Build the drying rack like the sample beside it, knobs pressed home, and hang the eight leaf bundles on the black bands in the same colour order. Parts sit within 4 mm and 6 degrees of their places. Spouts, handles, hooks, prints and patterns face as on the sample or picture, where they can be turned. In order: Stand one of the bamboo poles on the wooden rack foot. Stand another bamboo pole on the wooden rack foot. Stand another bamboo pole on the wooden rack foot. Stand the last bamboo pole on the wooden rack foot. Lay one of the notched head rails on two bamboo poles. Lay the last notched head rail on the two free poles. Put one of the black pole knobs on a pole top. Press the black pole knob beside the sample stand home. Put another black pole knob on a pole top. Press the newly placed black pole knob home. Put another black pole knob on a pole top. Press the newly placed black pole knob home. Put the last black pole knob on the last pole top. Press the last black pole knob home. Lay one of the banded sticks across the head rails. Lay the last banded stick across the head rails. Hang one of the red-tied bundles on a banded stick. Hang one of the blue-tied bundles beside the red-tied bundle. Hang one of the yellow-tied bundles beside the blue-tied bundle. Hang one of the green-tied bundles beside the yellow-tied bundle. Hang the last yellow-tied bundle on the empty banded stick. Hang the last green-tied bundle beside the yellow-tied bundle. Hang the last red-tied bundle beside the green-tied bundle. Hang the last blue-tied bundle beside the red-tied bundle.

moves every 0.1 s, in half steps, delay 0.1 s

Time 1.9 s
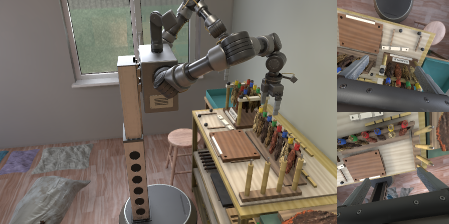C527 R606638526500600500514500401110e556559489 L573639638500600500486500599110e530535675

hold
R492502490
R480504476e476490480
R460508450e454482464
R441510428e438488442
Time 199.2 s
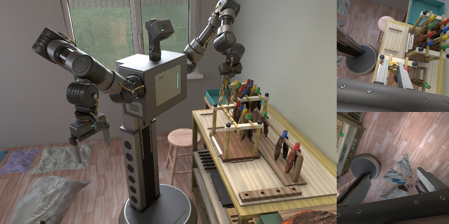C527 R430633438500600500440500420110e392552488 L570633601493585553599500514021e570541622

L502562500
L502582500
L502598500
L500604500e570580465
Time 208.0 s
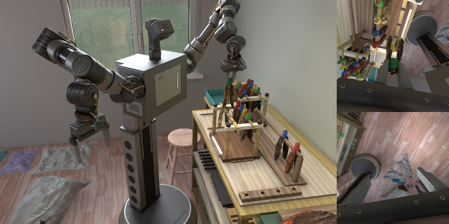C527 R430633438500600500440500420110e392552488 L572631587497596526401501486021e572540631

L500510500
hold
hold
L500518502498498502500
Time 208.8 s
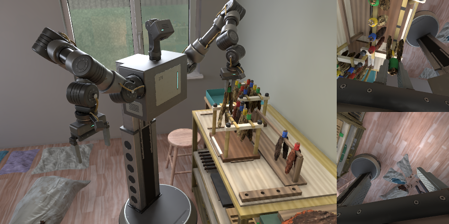C527 R430633438500600500440500420110e392552488 L572642588496597525401500486021e579546629

L500606500e546558456
L500598500e542556458
L502580500e542558468
L500558502e540558480
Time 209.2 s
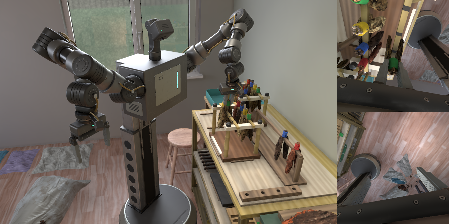C527 R430633438500600500440500420110e392552488 L572663587496597525401500486021e589558621

L500538502
L500520502
L500506500500500500523
hold
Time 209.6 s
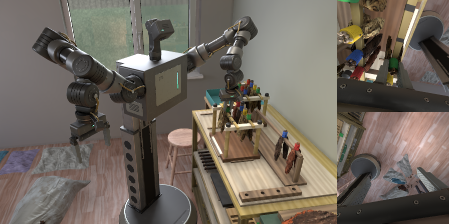C527 R430633438500600500440500420110e392552488 L572670588496597525401500486021e594566617

hold
hold
hold
hold
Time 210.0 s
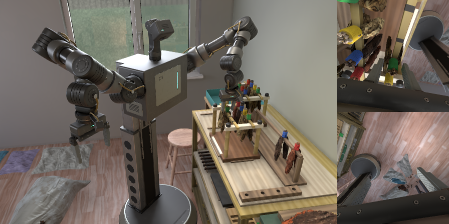C527 R430633438500600500440500420110e392552488 L572670588496597526401500486044e594566617

hold
hold
L500480500
L500460500
L502450498498500500500
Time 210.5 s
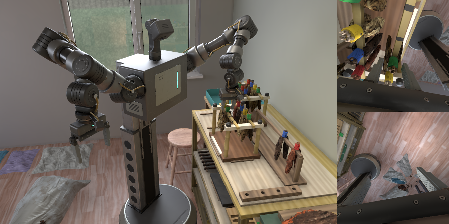C527 R430633438500600500440500420110e392552488 L572668587496597525401500486044e594565618

L506452492
L526462472494500500500
L548472446488500498500
L567480421482500496500e496498492
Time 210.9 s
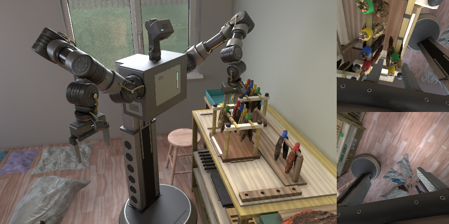C527 R430633438500600500440500420110e392552488 L576659584496598522401499486044e591560622

L579486409478500496500e498504482
L583492403476500496500
L583494403476500496500
L585498403476500496500
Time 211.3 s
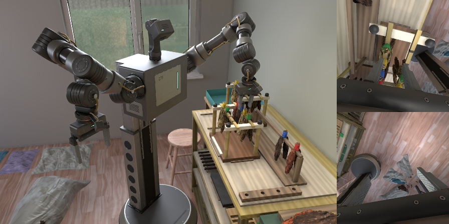C527 R430633438500600500440500420110e392552488 L592656565498600507401499486044e591561619

L587500401476500494500
L587502399476500494500e516544458
L585502399476500494500
L587506399476500496500
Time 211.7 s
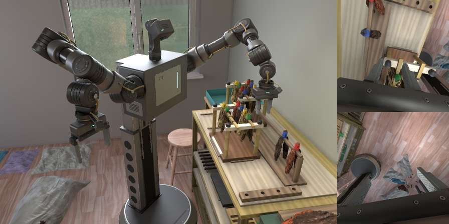C527 R430633438500600500440500420110e392552488 L610655544501600490401500486044e594568612

L585510403476500496500
L583516403476500494500
L583522403476500494500
L577534411478500496500
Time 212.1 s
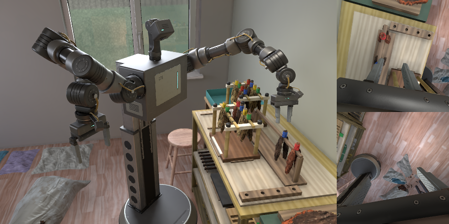C527 R430633438500600500440500420110e392552488 L628657524503597474401500486044e594578600

L565544423480500496500
L544550450486500496500
L522544474
L508526492
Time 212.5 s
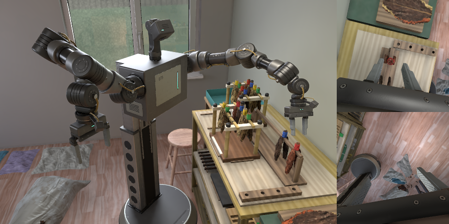C527 R430633438500600500440500420110e392552488 L639666511505593464401500486044e593594587

L502508498
hold
hold
hold
L500518500
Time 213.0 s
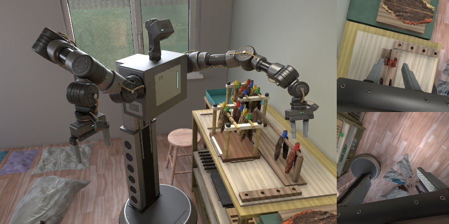C527 R430633438500600500440500420110e392552488 L640668510506593463401500486044e593597586

L498536500498498500500
L498552500
L500554500
L500548500
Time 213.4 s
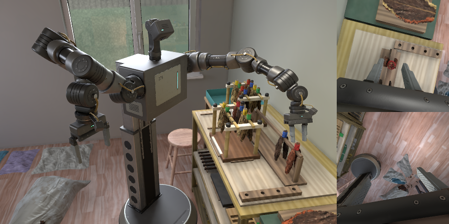C527 R430633438500600500440500420110e392552488 L640675510506593463401500485044e594600586

L500536500
L500516500
hold
hold
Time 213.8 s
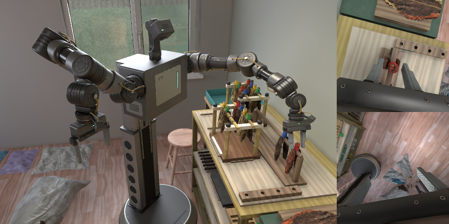C527 R430633438500600500440500420110e392552488 L640682510506593463401500485044e595605586

L500500500500500500475
hold
hold
hold
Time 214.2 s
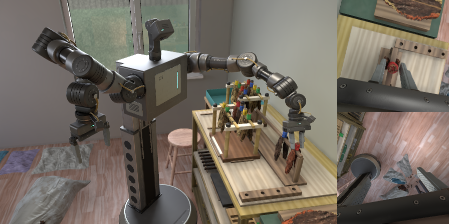C527 R430633438500600500440500420110e392552488 L640682510506593463401500485025e595605586

hold
hold
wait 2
L500478502
L500454502
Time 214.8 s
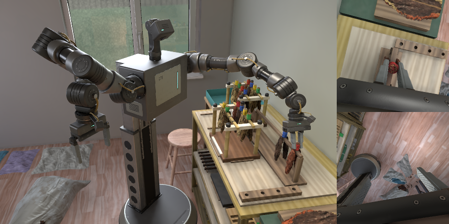C527 R430633438500600500440500420110e392552488 L640682510506593463401500485021e595605586

L500426500
L498406500
L498386500
L498374502e470444486
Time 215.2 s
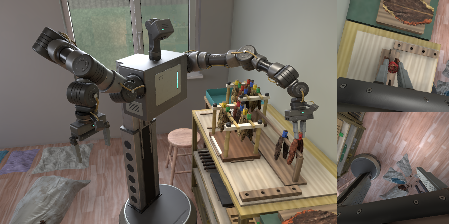C527 R430633438500600500440500420110e392552488 L640666510506592462401500485021e593597586

L498366502500498500500e462444480
L492368506500490502500
L480376522500470500500
L466388538500446500500
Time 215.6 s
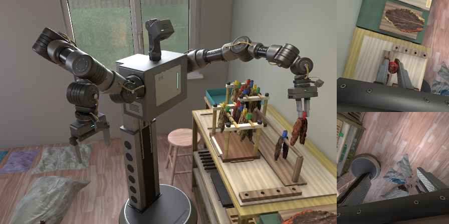C527 R430633438500600500440500420110e392552488 L639638511508592463402500479021e587584584

L452410554500426500500
L444434564500414500500
L443454568502410500500e480434552
L441468566502410502500e458428532
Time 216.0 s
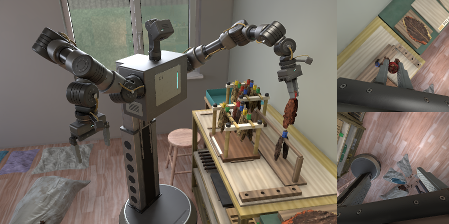C527 R430633438500600500440500420110e392552488 L628621522526592472427500432021e585567596

L439482566500410502500e444430516
L437488566500408500500e434438503
L435494571502408500500e428444491
L435498573502408502500e424450485
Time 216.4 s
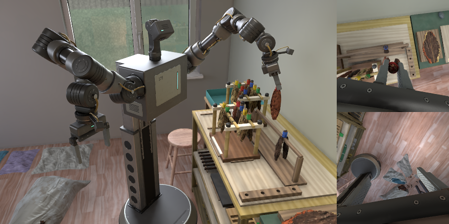C527 R430633438500600500440500420110e392553488 L616617536538592493483499401021e575553601

L435502573500406502500e424458483
L433502571500406502500e432468485
L431502569502408502500e444476486
L431502569502408502500e456482492
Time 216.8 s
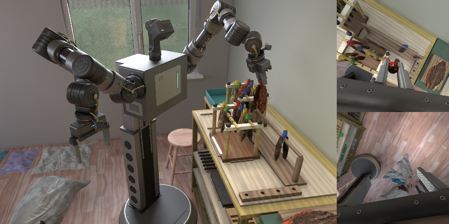C527 R430633438500600500440500420110e392552488 L602616551534592517548499412021e560544599

L431504569500408502500e466484502
L429506567500408502500e476484514
L427514567500408502500e494484526
L426526563500410502500e528492540
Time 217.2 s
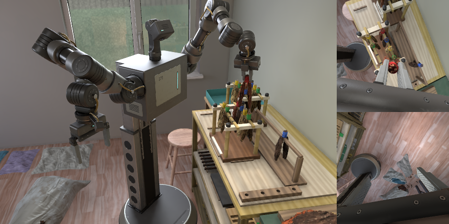C527 R430633438500600500440500420110e392552488 L587617564516593534592498460021e553539600

L436546554500422502500e566510547
L450562542500436504500e588528545
L470566524500460504500
L488556510500482504500
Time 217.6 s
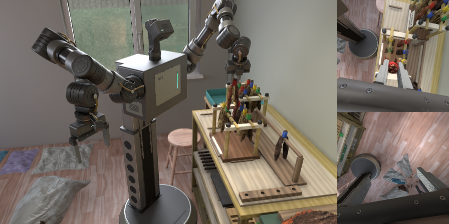C527 R430633438500600500440500420110e392552488 L575627575497593537599499511021e563541609

L494534502
hold
hold
hold
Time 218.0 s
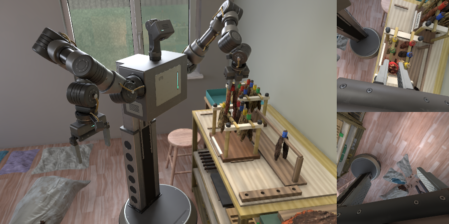C527 R430633438500600500440500420110e392552488 L574633575495593537599500515021e571545611

hold
L502502500
L502504500
L502518498
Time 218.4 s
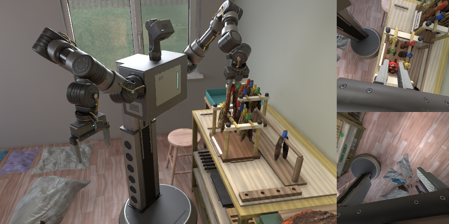C527 R430633438500600500440500420110e392552488 L574633575494593537599500515021e571545611

L502536498
L504560498
L504578500
L502598500e546554478
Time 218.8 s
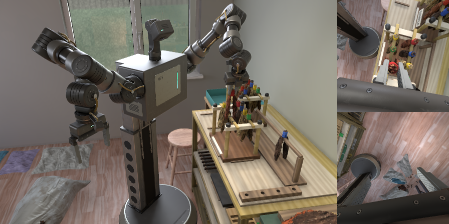C527 R430633438500600500440500420110e392552488 L574642575494593537599500515021e576549609

L500608500e546562472
L498600500e540560470
L500582500e532552476
L500560502
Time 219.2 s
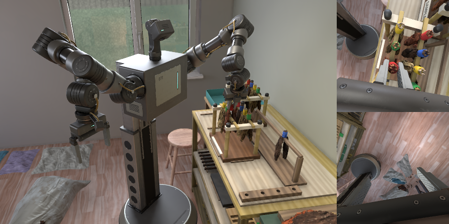C527 R430633438500600500440500420110e392552488 L574663575494593537599500515021e585562603

L500540502
L500520500
L500506500498500500523
hold
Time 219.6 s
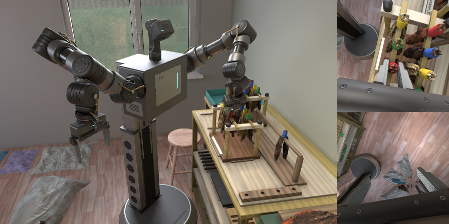C527 R430633438500600500440500420110e392552488 L574670575494593537599500515021e588568600

hold
hold
hold
hold
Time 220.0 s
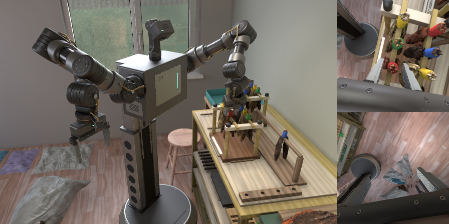C527 R430633438500600500440500420110e392552488 L574671575494593537599500515044e588568600

L500480500
L500460500
L502448498
L508450496498500500500
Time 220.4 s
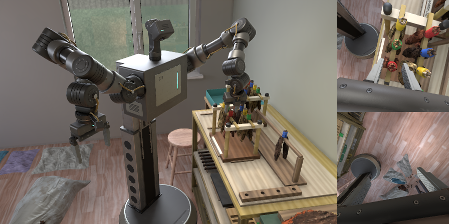C527 R430633438500600500440500420110e392552488 L574665575494593536599500515044e587566602

L532460482492500498500
L560470466484500496500e496480522
L586480447474500496500e506492524
L602488437470502496500e526518526
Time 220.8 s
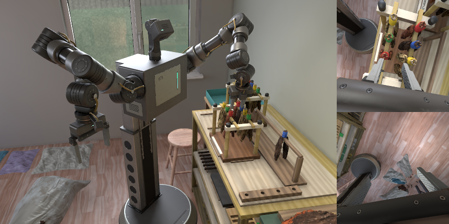C527 R430633438500600500440500420110e392552488 L583657570496596529599500515044e585560606

L610494435468500494500
L611498433468500494500e538540520
L607500433466500494500e538544514
L607506433466500494500
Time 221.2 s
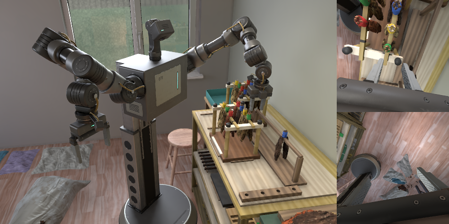C527 R430633438500600500440500420110e392552488 L605656556499600506599500515044e591565610

L607514433468500494500e534556502
L606522435468500494500e534562496
L594538441472500494500
L576550453476500494500
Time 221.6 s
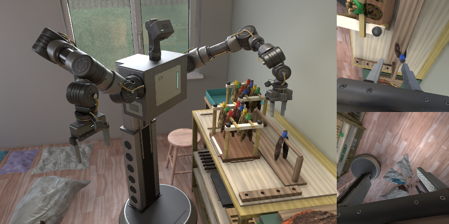C527 R430633438500600500440500420110e392552488 L627659543502599484599500515044e598577611

L548552470484500496500
L522542486492500498500
L506524494496500498500
hold
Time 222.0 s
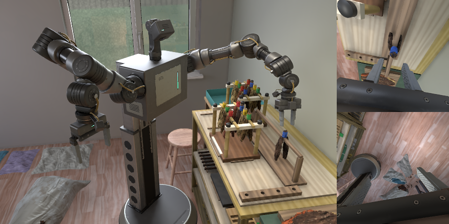C527 R430633438500600500440500420110e392552488 L636668538504597475599500514044e602587609

L500502500
hold
hold
hold
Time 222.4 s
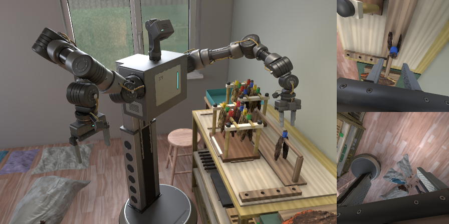C527 R430633438500600500440500420110e392552488 L636669537504597474599499514044e603588609

L498516500
L496534500
L498550500500502502500
L500554498
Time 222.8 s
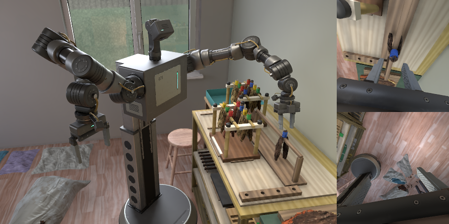C527 R430633438500600500440500420110e392552488 L636673537504597474599500514044e603590609

L500548500
L500532500
L500516500
hold
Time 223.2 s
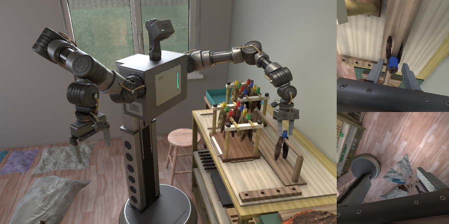C527 R430633438500600500440500420110e392552488 L636682537503597474599500514044e605596609

hold
L500500500500500500475
hold
hold
hold
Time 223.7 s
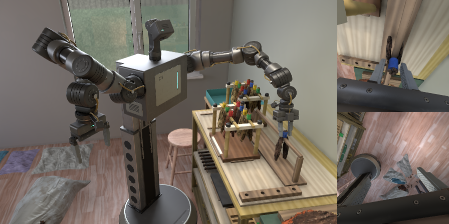C527 R430633438500600500440500420110e392552488 L636683537503597474599500514028e605597608

hold
hold
L500480500
L500458500
L500434502e488454504
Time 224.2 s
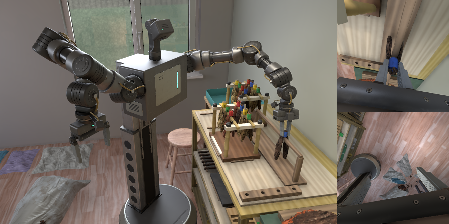C527 R430633438500600500440500420110e392552488 L636681537503597474599500514021e605596608

L500416502
L498394500
L498380500
L498374500
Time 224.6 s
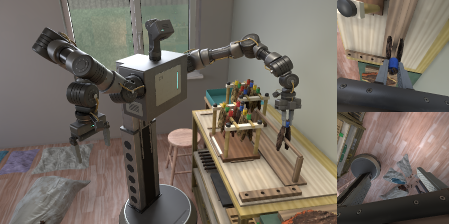C527 R430633438500600500440500420110e392552488 L636665537503597474599500514021e602585609

L494376502
L480382506e458428500
L460390514
L432410527
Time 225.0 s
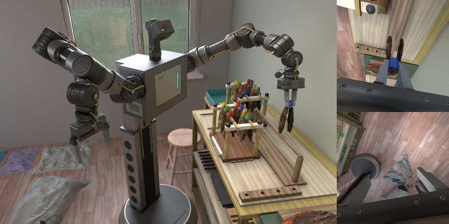C527 R430633438500600500440500420110e392552488 L634639538503597474599500514021e594571609

L412430537
L396456543
L388476545e497470576
L382490545e497478570
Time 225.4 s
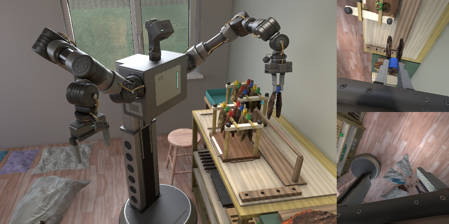C527 R430633438500600500440500420110e392552488 L617623544504597474599500514021e590560621

L382498545e496486560
L380504545e498490550
L384512543e498492540
L404528537
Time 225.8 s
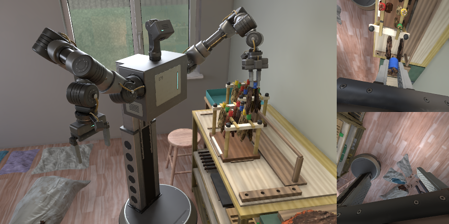C527 R430633438500600500440500420110e392552488 L592622553504597474599499514021e589556634

L428544529
L458550516
L482546506
L496528500
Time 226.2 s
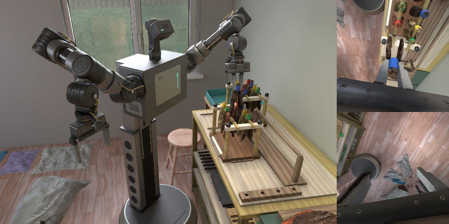C527 R430633438500600500440500420110e392552488 L577629559504597474599499514021e591557637

L498510500500500500500
hold
hold
L500500500
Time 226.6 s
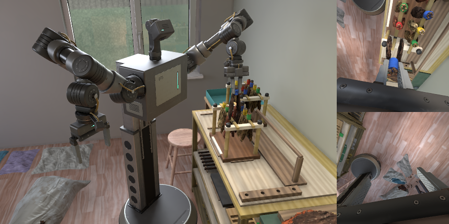C527 R430633438500600500440500420110e392552488 L576633559504597474599500514021e592559637

L502510500
L502528500
L500550502
L500570500e522532482
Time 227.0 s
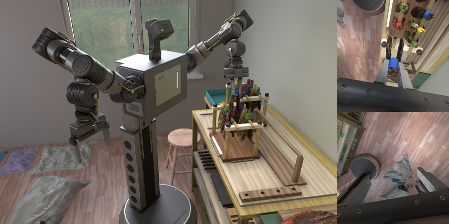C527 R430633438500600500440500420110e392552488 L576636559504597474599500514021e593560636

L500590500e528544476
L500606500e532556468
L500604500e532560468
L502590502e528554472
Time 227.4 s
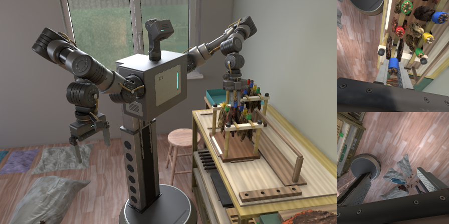C527 R430633438500600500440500420110e392552488 L576653559504597474599500514021e599569631

L500568502
L498548502
L498528500
L500512500
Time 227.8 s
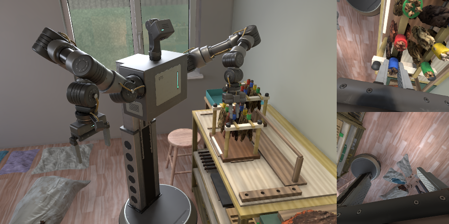C527 R430633438500600500440500420110e392552488 L576669560504597474599500514021e603579625

L500502500500500500523
hold
hold
hold
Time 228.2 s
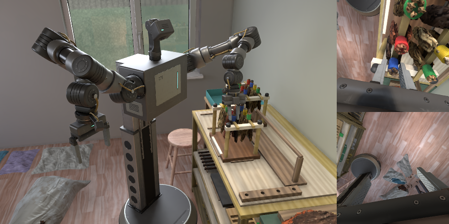C527 R430633438500600500440500420110e392552488 L576670559504597474599500514036e604580625

hold
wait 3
L500480502
L500458502500500500540
L498438500500500500540
